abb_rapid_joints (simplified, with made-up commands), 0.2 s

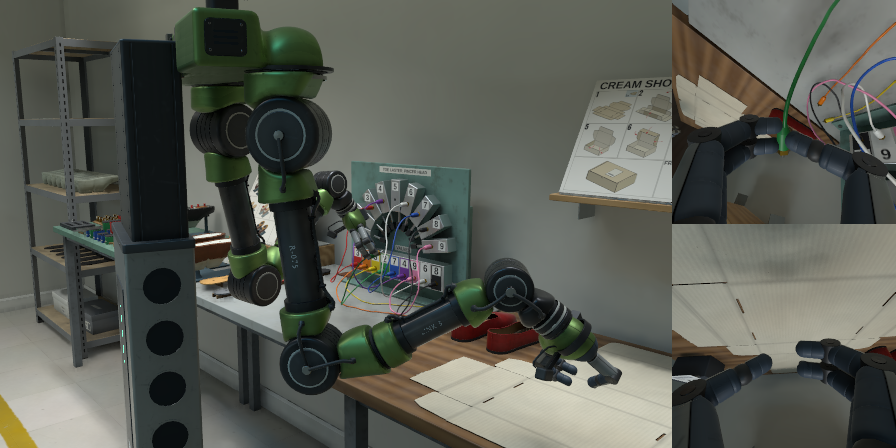R joints 35 0 121 0 -69 -132, 516 -440 124, 55 20 -81, -35 94 0, 23, tips 0 -20 130, 12 20 130, -12 20 130. L joints 23 5 131 8 -98 -133, 501 296 189, 29 -49 -82, 62 75 -23, 3, tips 0 10 126, 12 -10 131, -12 -11 131. Torso joints 597. Base. Camera -255 -1171 564, 40 90 -17, 92 -40 -1
T_ROB_R: MoveAbsJ [34.6,-0.3,121.0,-0.1,-69.1,-131.6], v10, fine, tool0;
T_ROB_R: g_MoveTo 22.8;
T_ROB_R: Set_thumb [0.0,-20.2,129.6];
T_ROB_R: Set_index [11.5,19.6,130.4];
T_ROB_R: Set_middle [-11.5,19.7,130.2];
T_ROB_L: MoveAbsJ [22.8,5.4,130.8,8.0,-97.9,-133.0], v10, fine, tool0;
T_ROB_L: g_MoveTo 3.3;
T_ROB_L: Set_thumb [0.0,9.8,125.5];
T_ROB_L: Set_index [11.5,-10.1,130.8];
T_ROB_L: Set_middle [-11.5,-11.2,130.8];
Set_torso [597.0];
Set_base [0.0,0.0,0.0];

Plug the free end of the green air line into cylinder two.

T_ROB_R: MoveAbsJ [34.5,-0.3,121.0,-0.2,-69.1,-131.5], v10, fine, tool0;
T_ROB_R: g_MoveTo 22.9;
T_ROB_R: Set_thumb [0.0,-20.2,129.7];
T_ROB_R: Set_index [11.5,20.4,130.5];
T_ROB_R: Set_middle [-11.5,19.5,130.5];
T_ROB_L: MoveAbsJ [35.6,7.2,132.7,16.3,-101.7,-133.1], v300, fine, tool0;
T_ROB_L: g_MoveTo 0.0;
T_ROB_L: Set_thumb [0.0,-11.9,107.6];
T_ROB_L: Set_index [11.5,10.5,115.6];
T_ROB_L: Set_middle [-11.5,11.0,114.8];
Set_base [0.1,0.1,0.0];
